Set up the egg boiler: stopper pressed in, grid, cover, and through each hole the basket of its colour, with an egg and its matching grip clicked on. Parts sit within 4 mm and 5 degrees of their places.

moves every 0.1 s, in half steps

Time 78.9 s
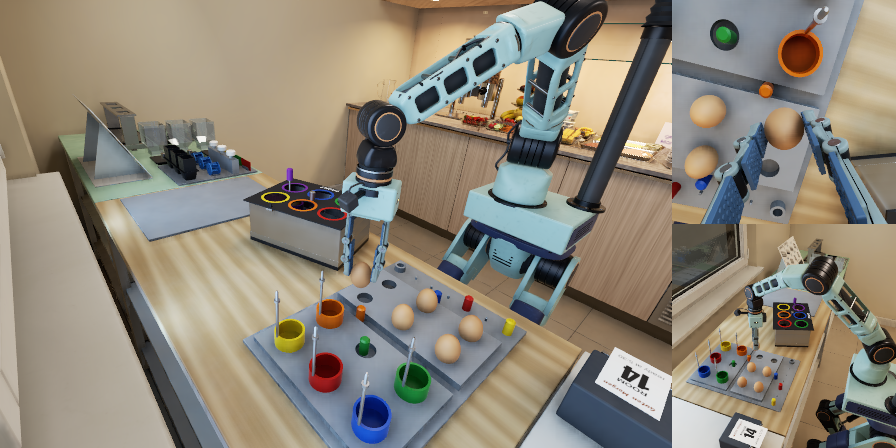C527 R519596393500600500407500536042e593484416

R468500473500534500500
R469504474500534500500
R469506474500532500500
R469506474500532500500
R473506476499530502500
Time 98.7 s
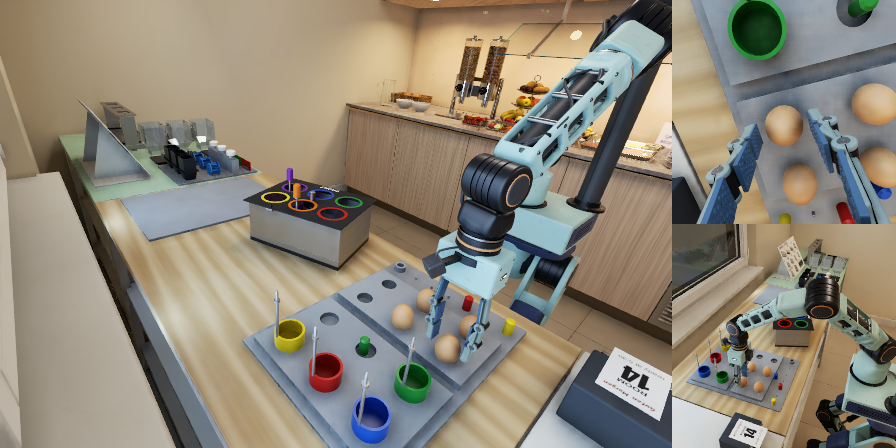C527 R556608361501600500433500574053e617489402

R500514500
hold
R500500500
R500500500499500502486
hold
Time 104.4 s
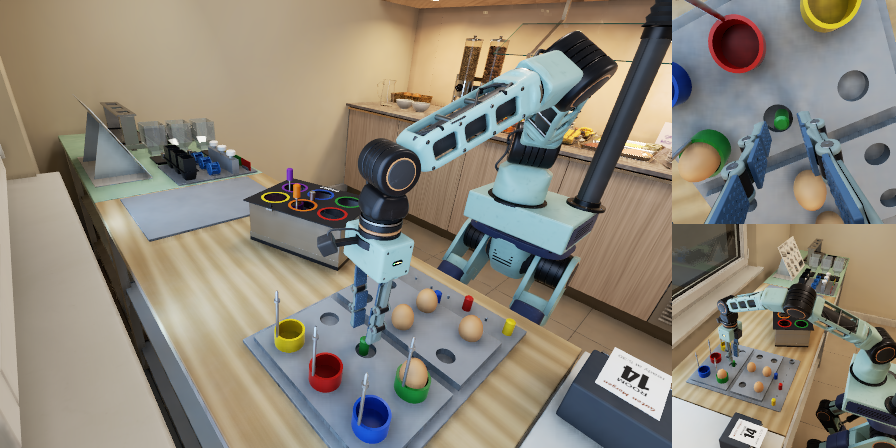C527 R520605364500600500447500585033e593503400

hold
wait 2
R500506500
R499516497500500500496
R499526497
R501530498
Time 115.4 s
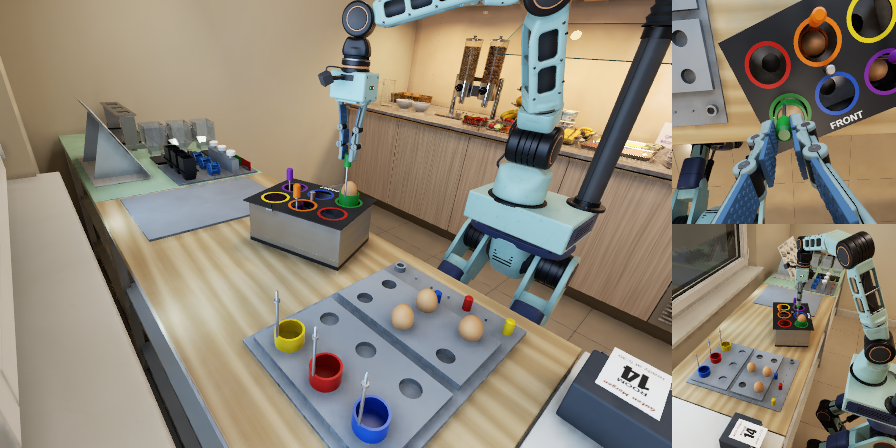C527 R511558459500600499421501561016e595466445

R500570500
R500568500
R500554500
R500538500
R501528498
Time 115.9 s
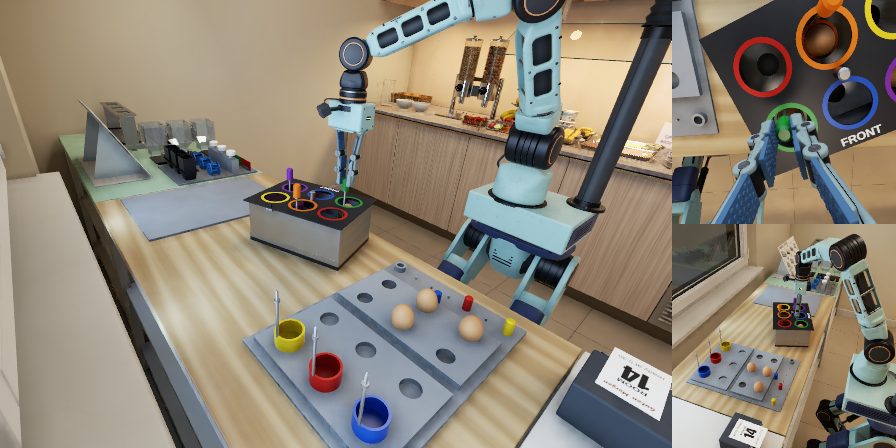C527 R511573459500600499421501561016e591469443

R500520500e492508490
R500510500
hold
hold
R500504500500500500513
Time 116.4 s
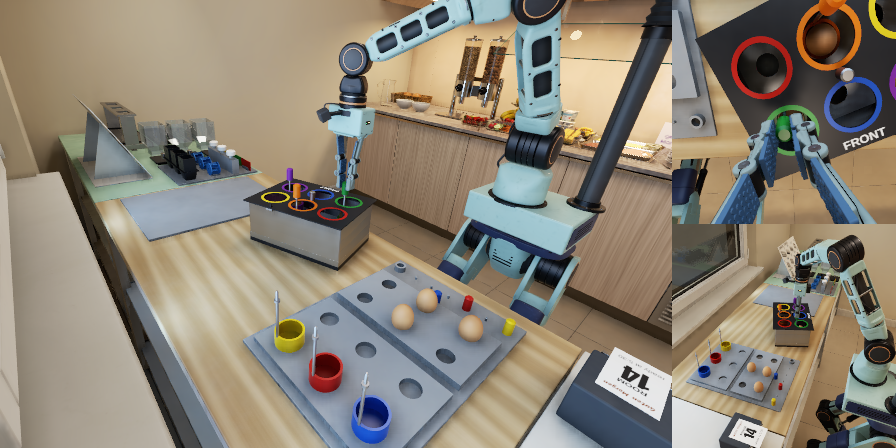C527 R511575459500600499421501561017e590470441

hold
hold
hold
R500500500
R500490500
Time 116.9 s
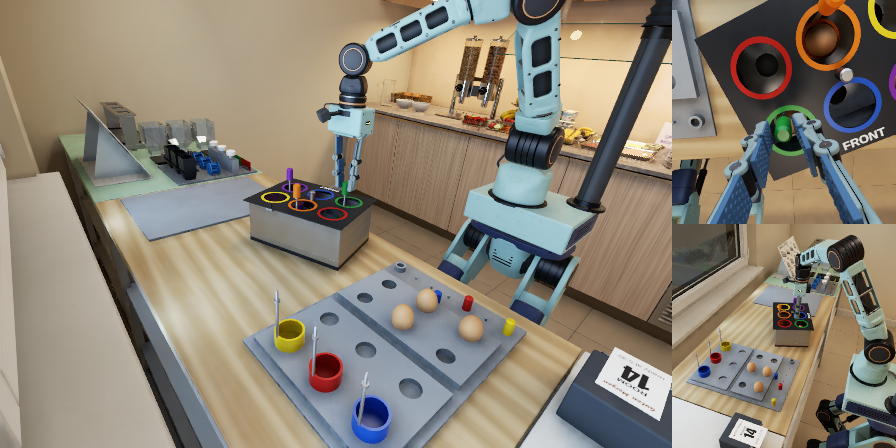C527 R511575459500600499421501561029e590470442

R501476498
R504456493
R507448485
R512466465497502501500
R519494443497504501530
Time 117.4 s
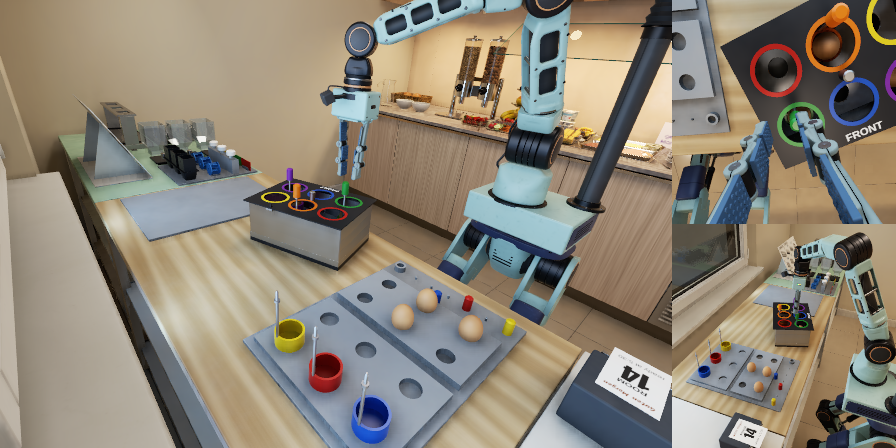C527 R513566453500600498422501562030e595467443

R526518424499506502500
R531534413499506502500e527500472
R533542407499506502500e523504467
R532542409499506502500e519504470
R532540409496506502500e519506470
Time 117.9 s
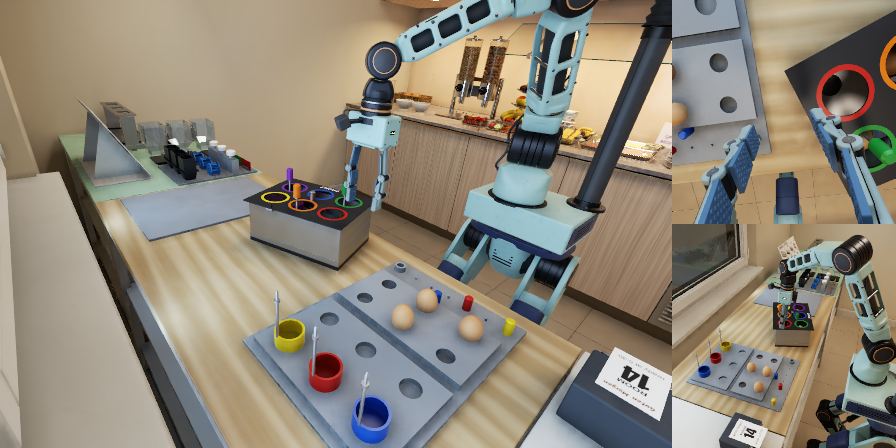C527 R521574432498600498425500566060e602467436

R533542410496506502500
R533542410497504501500
R533540407497504501500
R532540409496506502500
R534542405496506502500
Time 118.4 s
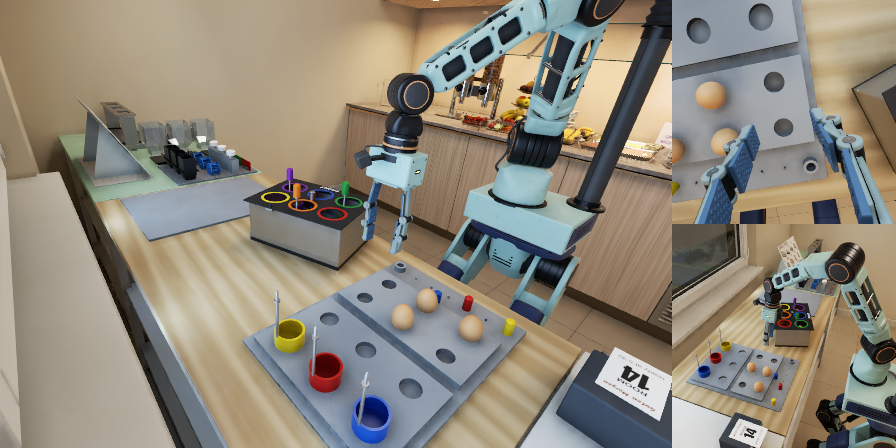C527 R530586407496600496429500570060e606471427

R532540409498506503500e517524454
R533540410496506502500e518526452
R531536418496504502500
R526532429497504501500
R519524448
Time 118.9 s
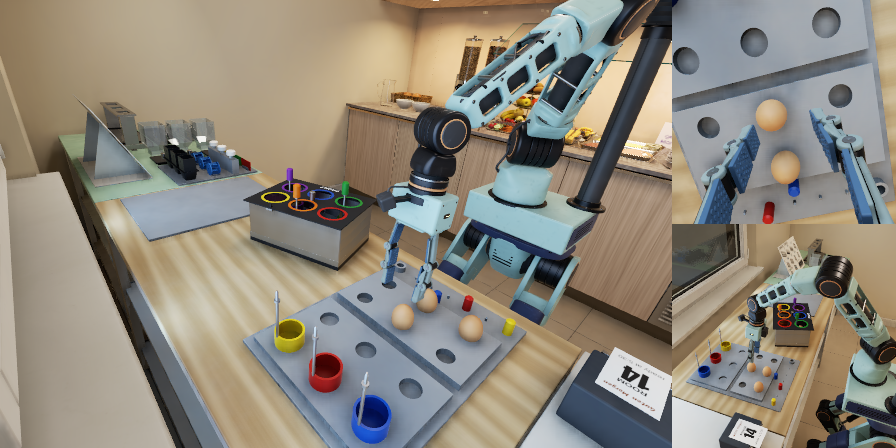C527 R538596384494600495432500574060e611478414

R510514469499502502500
R504506486
hold
hold
hold
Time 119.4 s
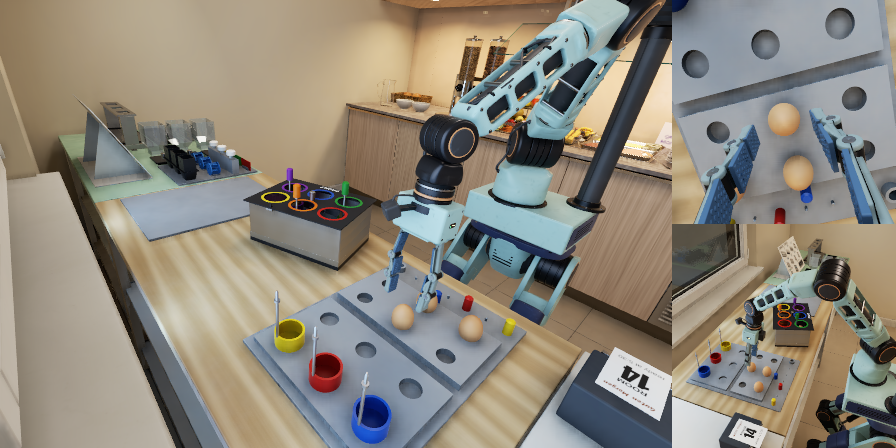C527 R540598380493600494433500574060e611479412

R500510500
R500524500500500500493
R500536500
R500540500
R500536500
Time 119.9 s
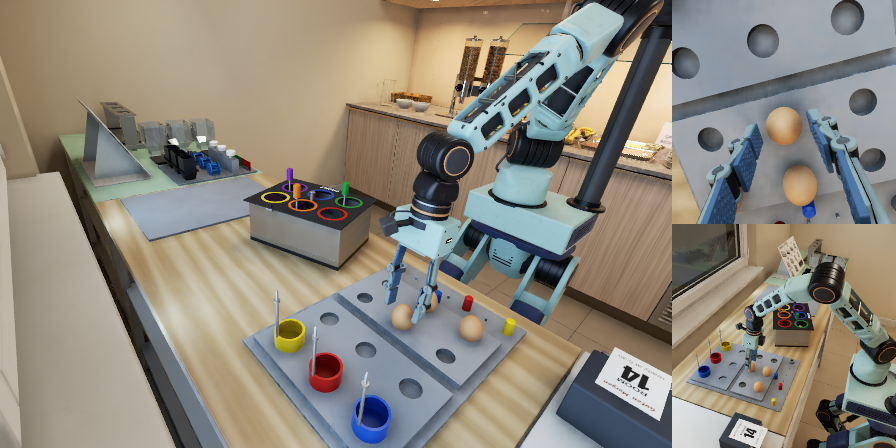C527 R540606379493600494433500574053e609482410

R500528500
R500514500
hold
hold
R500500500498500499487
hold
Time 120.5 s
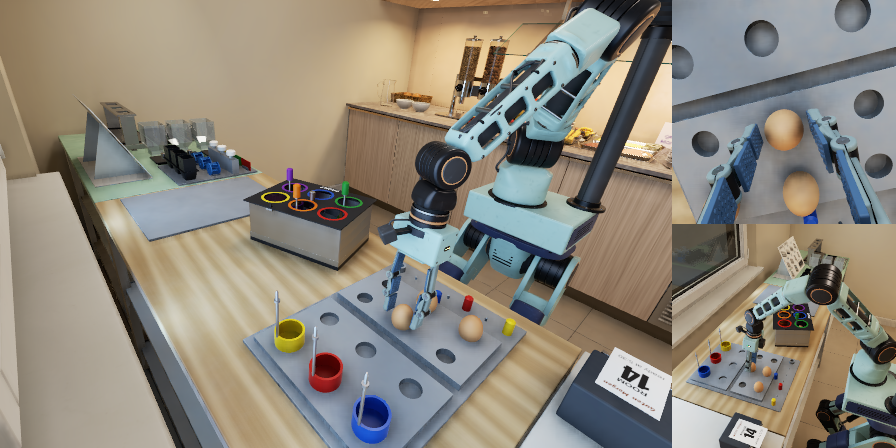C527 R540609379493600494433500574050e608483409

R500500500500500500500
hold
hold
hold
R499490502
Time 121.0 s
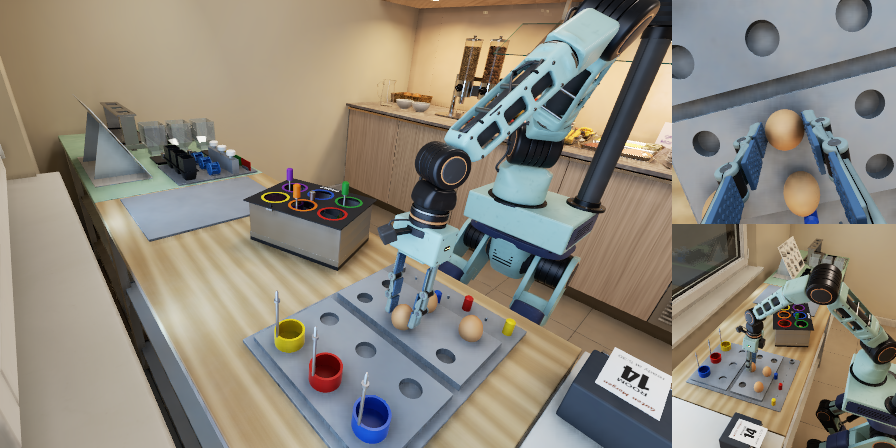C527 R540609379493600494433500574042e608483409

R497476501
R492454497e514488509
R483442494
R460446489
R434462484
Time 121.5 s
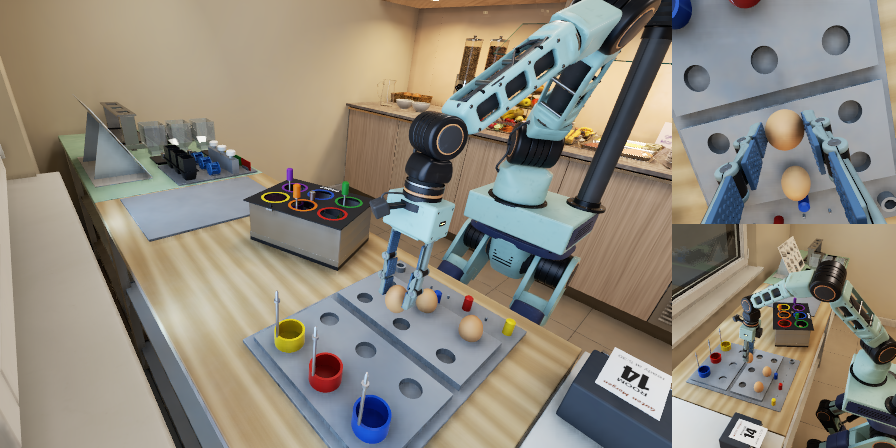C527 R533596378493600494433500574042e609481411

R417486481
R410502478
R403506477
R403506477
R404508475e428570487
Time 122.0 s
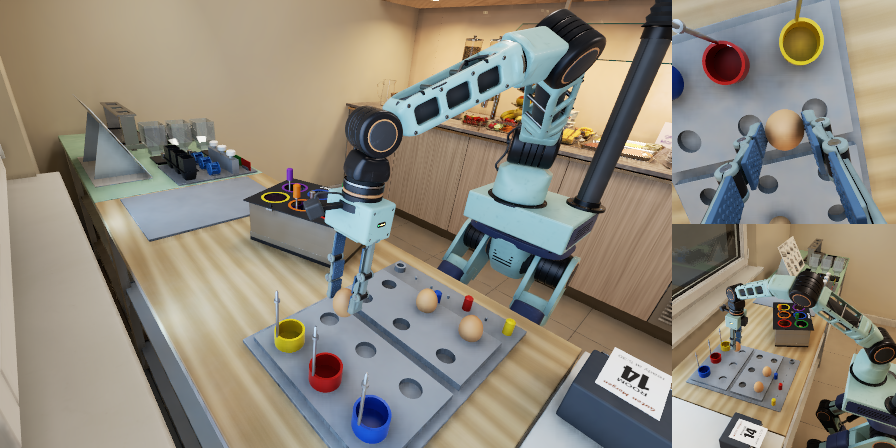C527 R508596372494600494433500574042e591495407

R404506475e426578494
R413506476
R426504482
R447502486
R470502491
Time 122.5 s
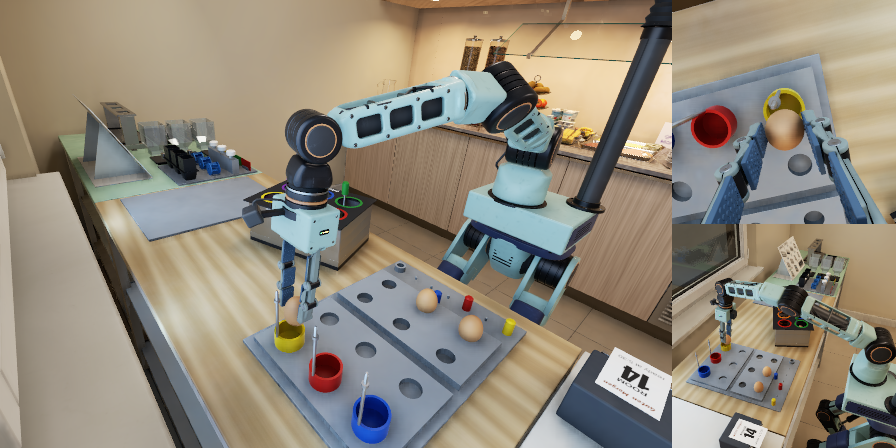C527 R488598367494600494433500575042e572515408

R487498494
hold
hold
hold
hold
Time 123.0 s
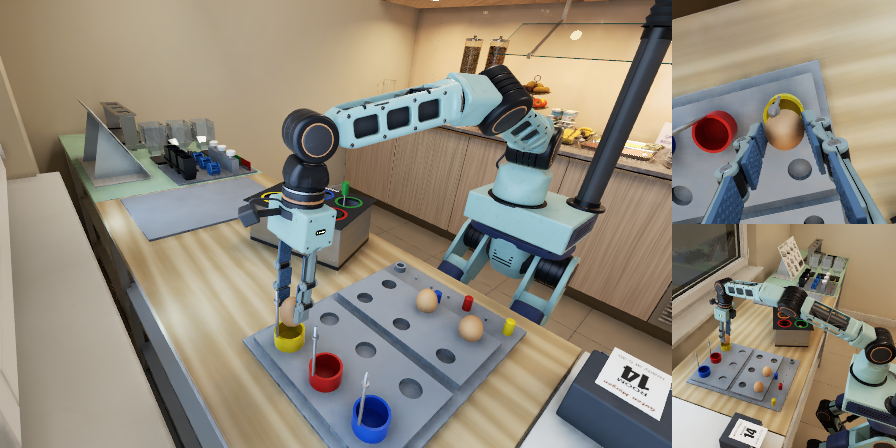C527 R487598366493600494433500575042e570516409

R498510496
R496522495
R495532497
R497532498
R499528497
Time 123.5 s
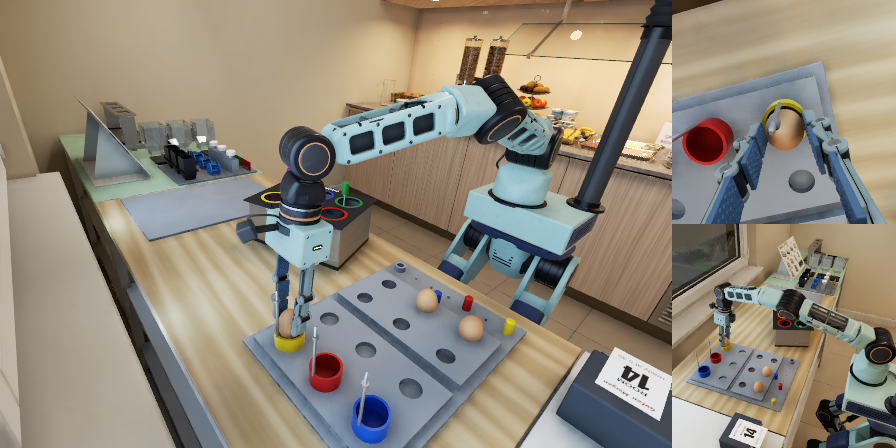C527 R487604365493600494433500575042e569520408

R499518497
R498508499
hold
hold
hold
R500500500500498500511
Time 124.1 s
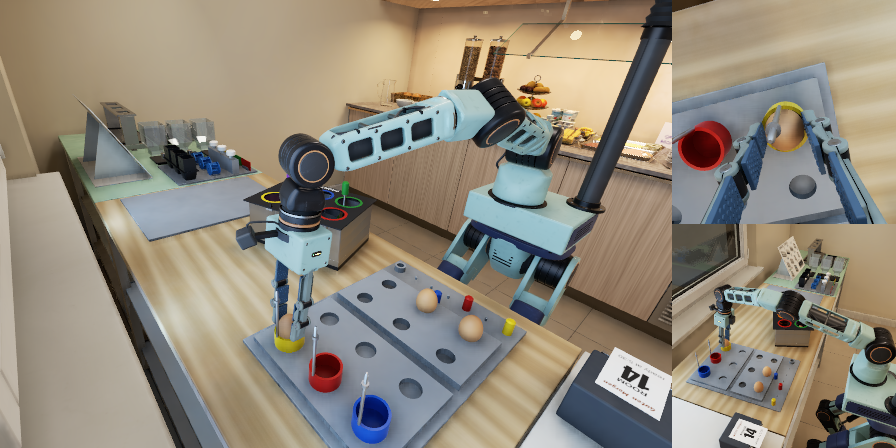C527 R486606365493600494433500575042e569521408

hold
hold
hold
R502494501
R502482501
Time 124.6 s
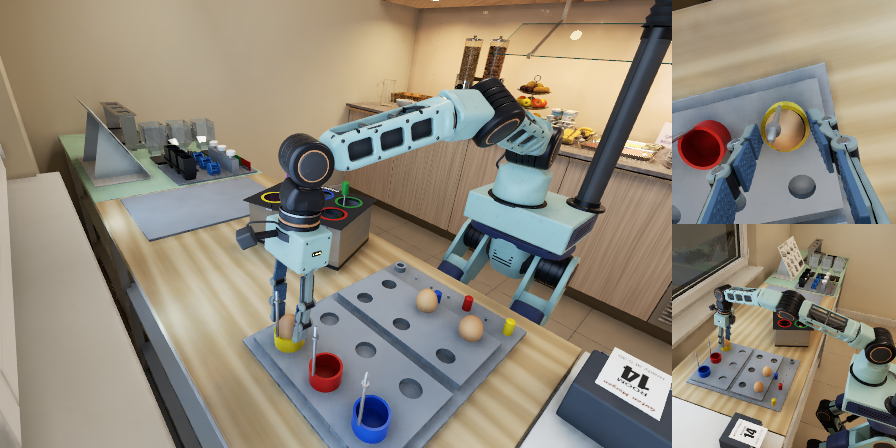C527 R486606365493600494433500574053e569521408

R504464500
R509448501500502500500
R527448503
R554468508500502500500
R578488511499504502480e582420478
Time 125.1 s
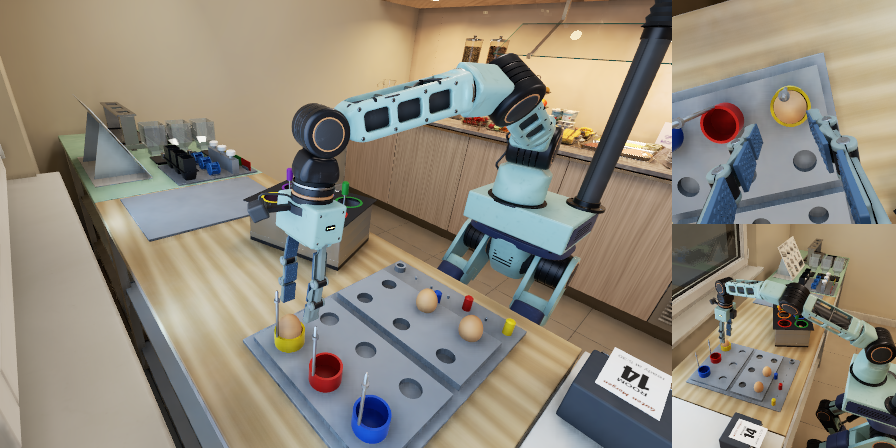C527 R493595366493600493434500575053e576509407

R595498515498506503500
R604502516
R607504518500504500500
R605504517500506500500
R605504517499506502500
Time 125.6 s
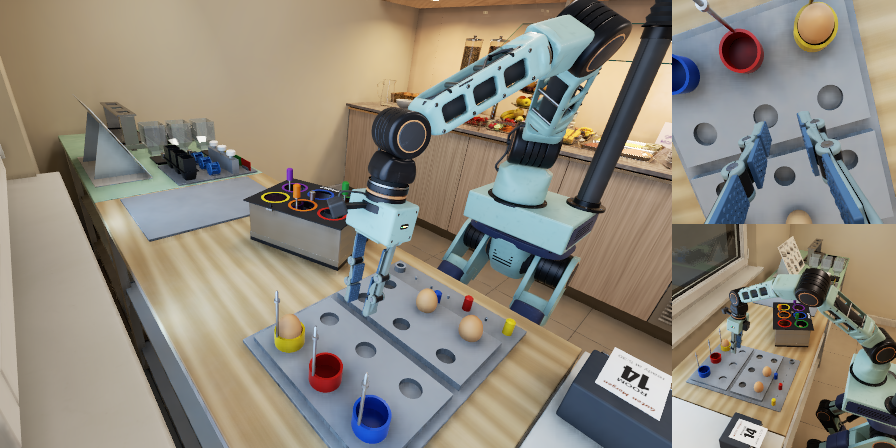C527 R521595370490599491437501578033e601488407

R605504517501506503500e580452515
R604504516502506501500e578458519
R607504513500504500500e574460525
R604504516499504502500
R606504515499506502500
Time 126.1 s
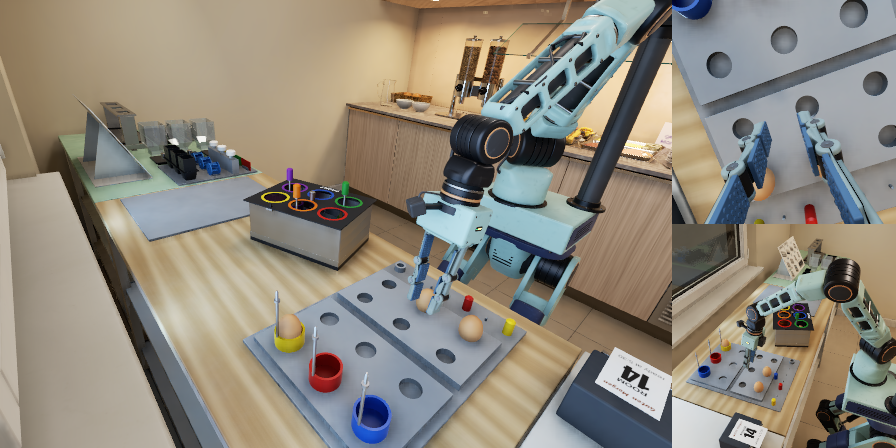C527 R550596375486599490441500580033e622475415

R605504514499506502500
R605504514500504500500
R605502514500504500500
R605502514499506502500e563480542
R605504514499506502500e563484542
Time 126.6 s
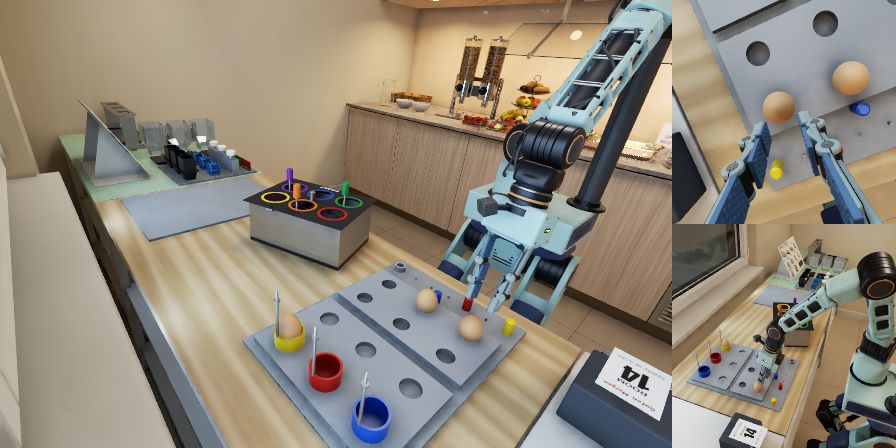C527 R579597379484598489445500583033e639468427

R593514514499504502500e552492530
R572528510e536502511
R546536505498502499500e520508491
R521534501e505510482
R506524502501500498500e493508484
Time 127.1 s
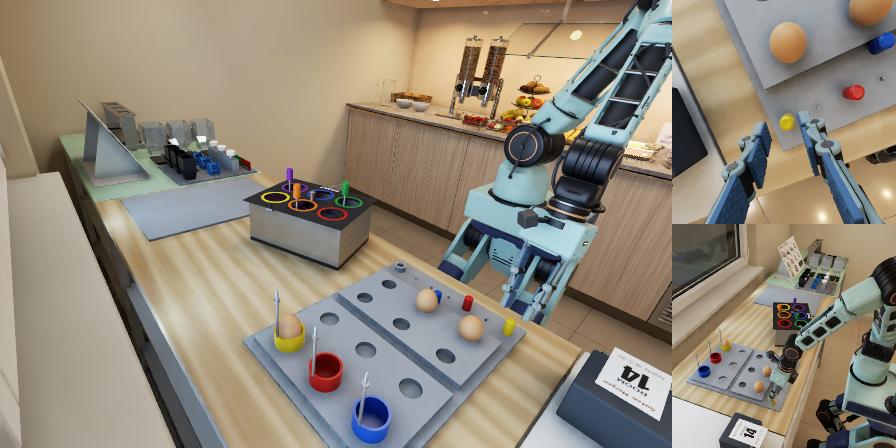C527 R595604381482598488447500585033e648468428

Re493504493
hold
hold
hold
R498508499
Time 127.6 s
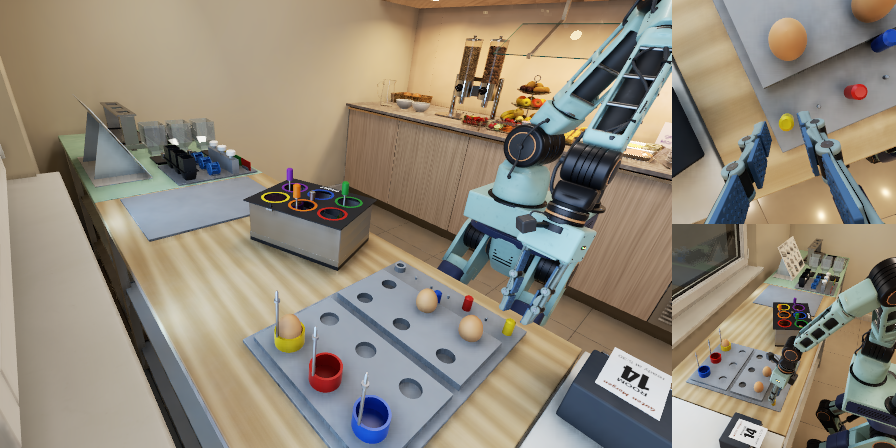C527 R595605381483598489447500585033e647469428

R496518500500500500496
R493530500
R497536501
R498532499
R500522500
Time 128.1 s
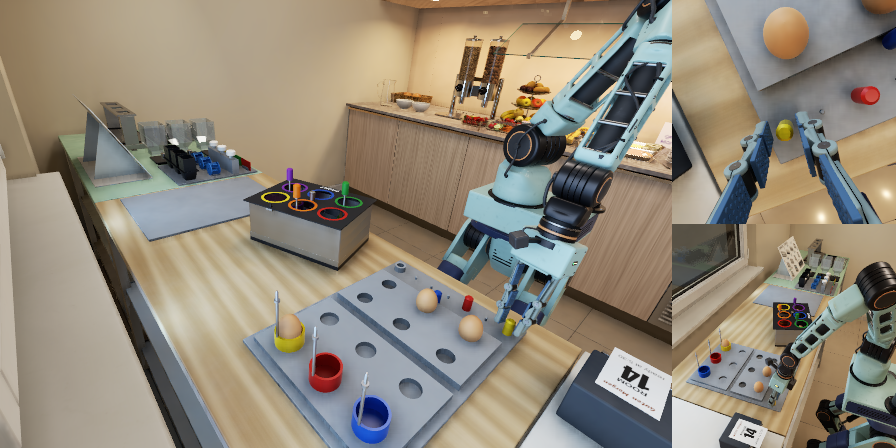C527 R594613381482598489447500585029e643472421

R500510500
hold
R500500500
R500500500500500500471
hold
hold
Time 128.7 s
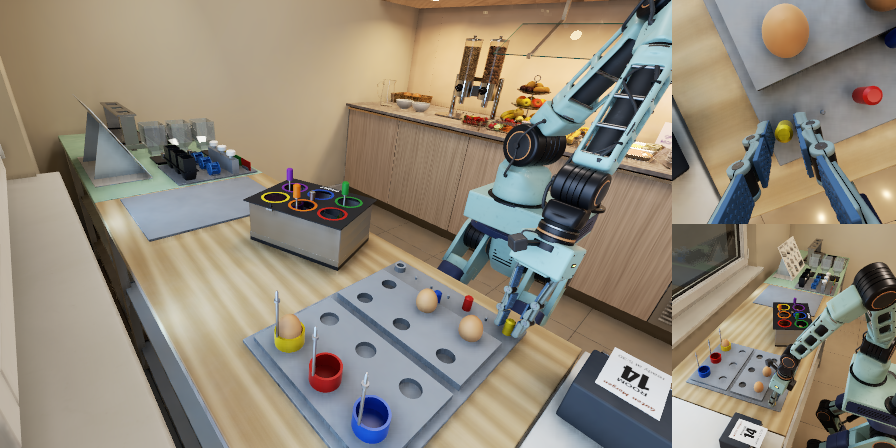C527 R594614381482598489447500585020e643472420

hold
hold
hold
hold
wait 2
Re480492506
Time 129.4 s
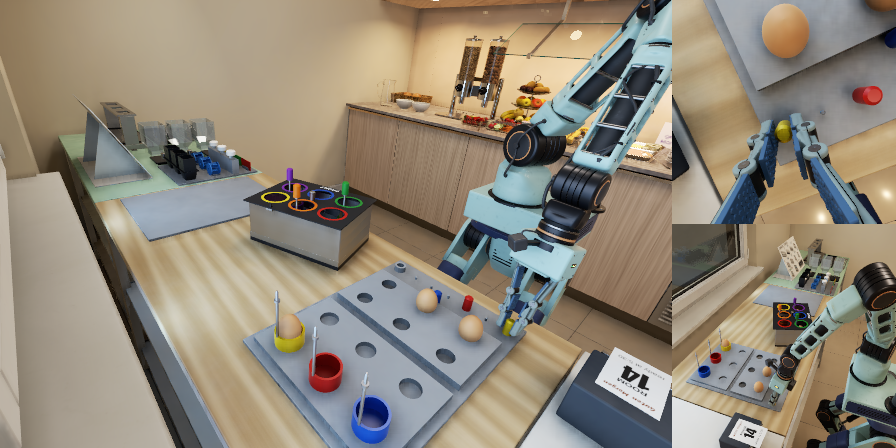C527 R594614381482598489447500585016e643472420

Re466488509
Re466490509
R500500500e470492510
Re473492509
R500494500
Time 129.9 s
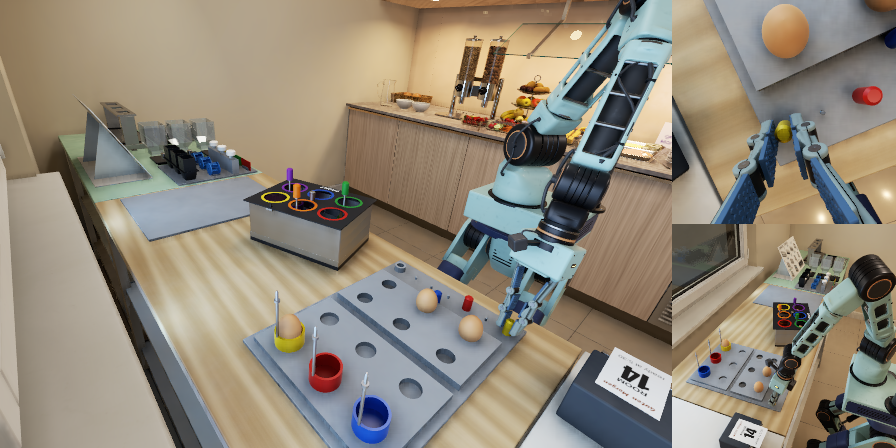C527 R594614381482598489447500585016e634470423

R500482500e488488519
R500464500
R494436501
R485414498
R470404495
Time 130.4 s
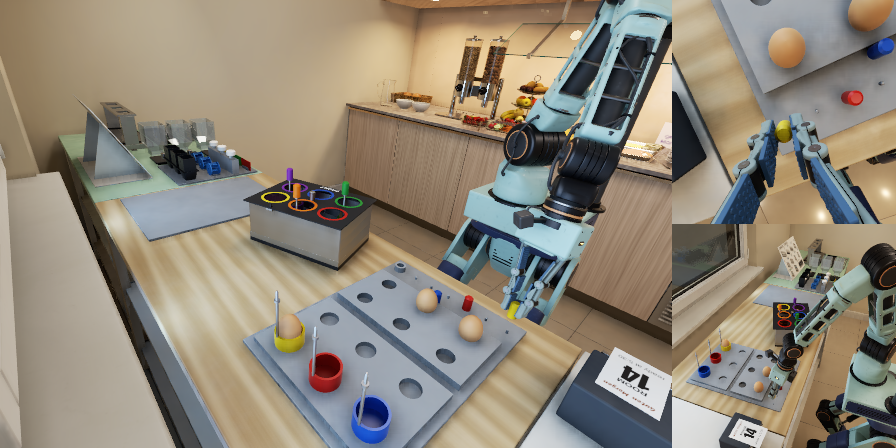C527 R593601381482598489447500585016e634463435

R452406493
R431420490
R414438486
R402456483
R396472482
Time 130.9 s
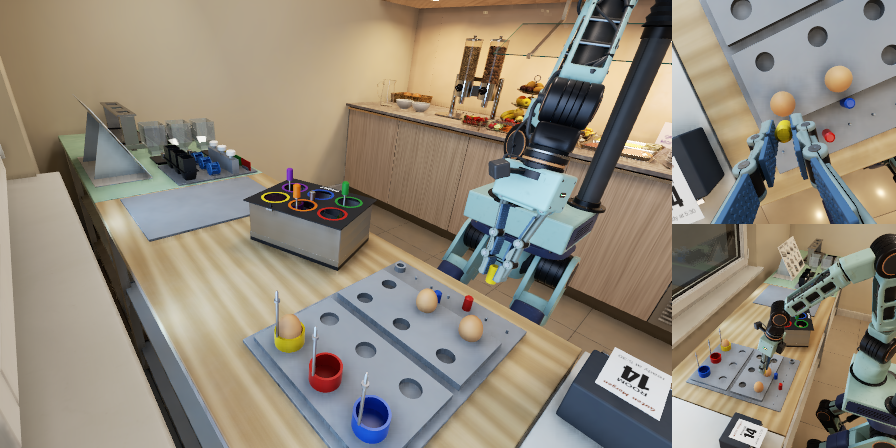C527 R576582378483598489447500585016e628460442

R391488481
R389494482
R391498481
R391496481e453534447
R391496481
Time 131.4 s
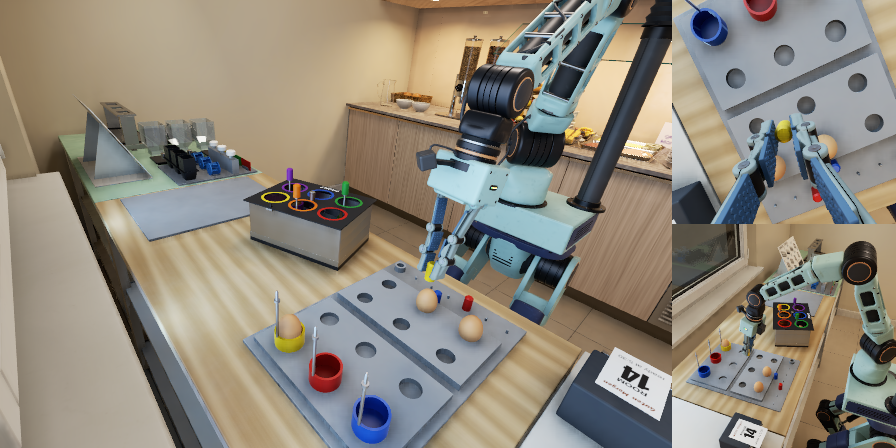C527 R544579372483598489447500585016e616468427

R391496481
R393498482
R393498482
R391496481
R391496481
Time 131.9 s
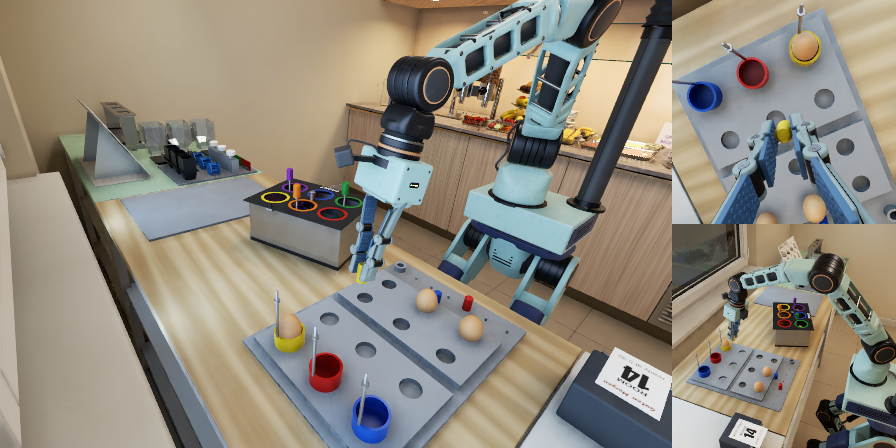C527 R514578367483598490447500585016e597481416

R391496481
R393496482
R403496481
R418498484
R444498488
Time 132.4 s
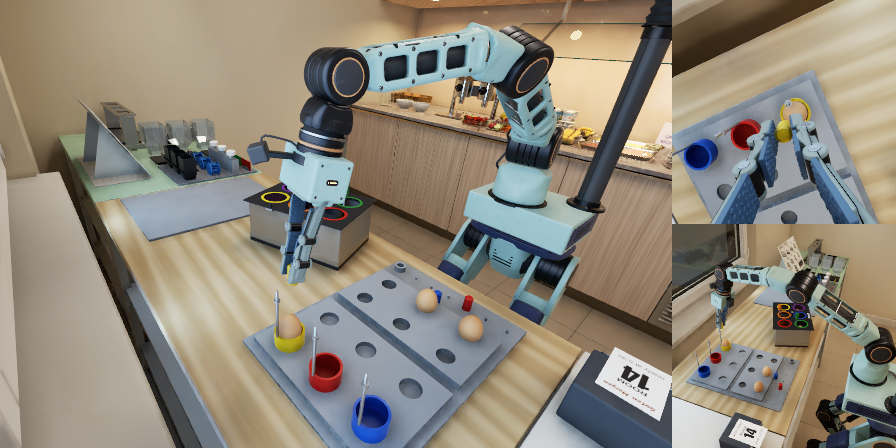C527 R488577363484598490447500585016e574503413

R468498494
R488496497
hold
hold
hold
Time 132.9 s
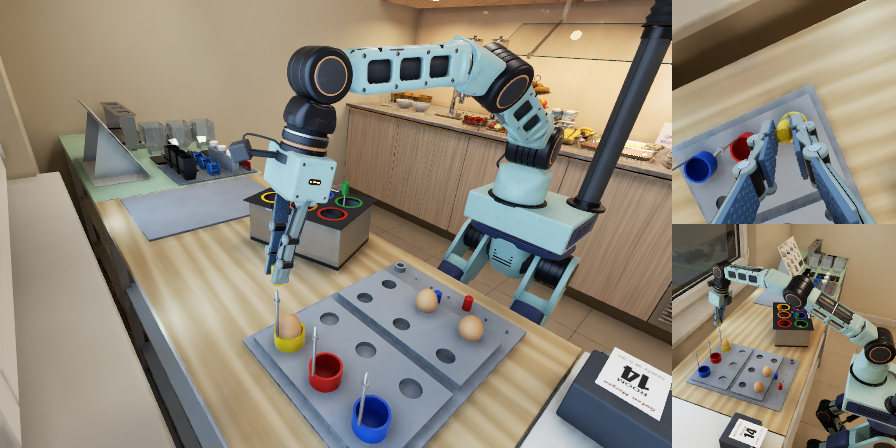C527 R482577362483598489447500585016e570507414

R498508499
R498516499
R498520499
R499520497
R499518497
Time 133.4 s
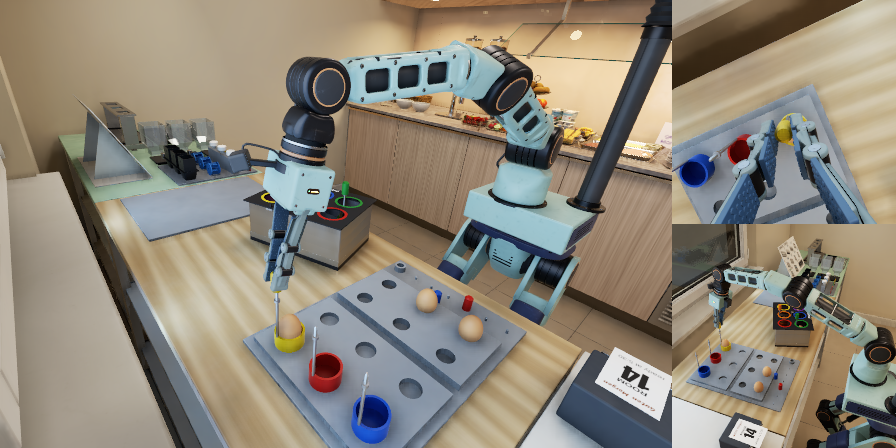C527 R482580361483598489447500585016e570508414

R500516500
hold
R500502500
hold
hold
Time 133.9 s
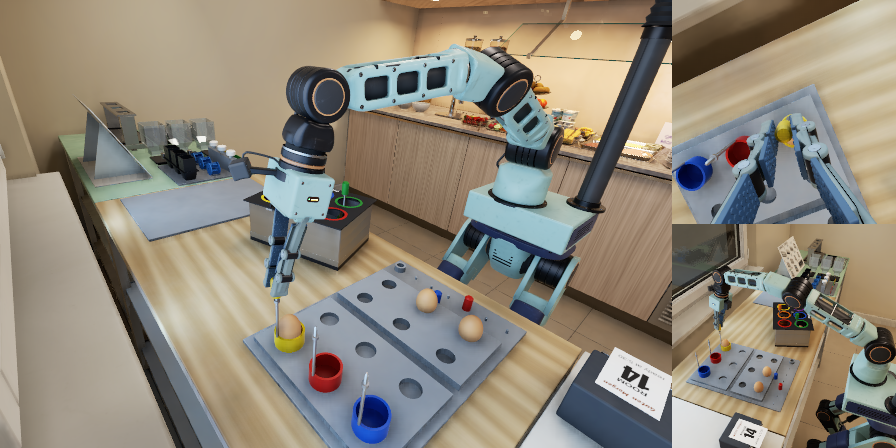C527 R482583361483598489447500585016e570509413

R500508500
R500518500
R503526502501500498500
R505528503
R506538506503500495500
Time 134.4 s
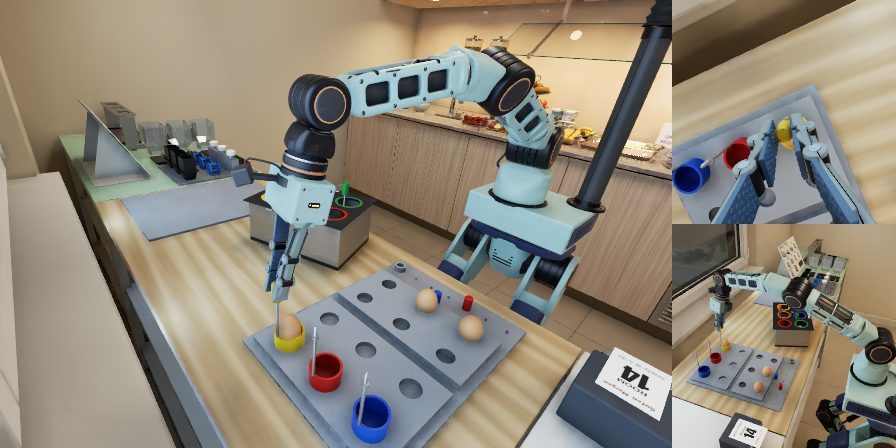C527 R482585362482598488447501585016e570509413

R507544507
R507544507
R507544507506500494500
hold
hold
R504534505503500495500
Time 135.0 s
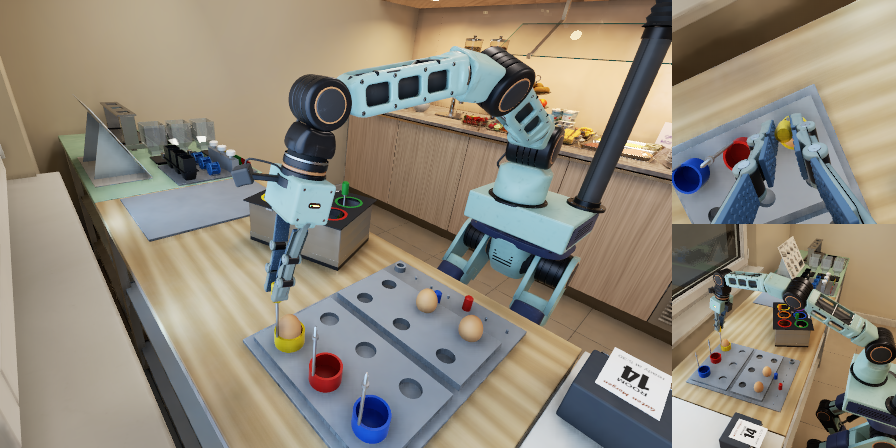C527 R482585362482598488447500585016e570509413

R503524502
R500514500502500497500
R498504499501500498500
R498498499
R500494500
